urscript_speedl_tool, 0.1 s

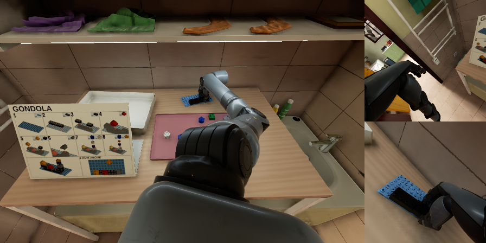R 132 565 787, -2 100 3, -32 -4 95, 26, tips 16 25 123, 25 67 125, 6 67 124, -14 43 56. L -507 246 -32, 0 100 0, 96 0 -27, 96, tips 17 13 122, 29 -106 123, 6 -107 125, -18 -107 121. Base. Head -75 45. Camera 595, 0 70 71, 100 0 0

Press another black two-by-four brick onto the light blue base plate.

speedl(in_tool([0.010, 0.003, 0.010, 0.00, 0.00, 0.00]), a=5) # right
rq_move(227) # right
set_thumb([0.000, 0.000, 0.000]) # right
set_index([0.000, 0.000, 0.000]) # right
set_middle([0.000, 0.000, 0.000]) # right
set_ring([0.000, 0.000, 0.000]) # right
speedl(in_tool([0.000, 0.000, 0.000, 0.00, 0.00, 0.00]), a=5) # left
rq_move(0) # left
set_thumb([0.000, 0.000, 0.000]) # left
set_index([0.000, 0.000, 0.000]) # left
set_middle([0.000, 0.000, 0.000]) # left
set_ring([0.000, 0.000, 0.000]) # left
set_base([0.000, 0.000, 0.00])
set_head([0.00, 0.00])
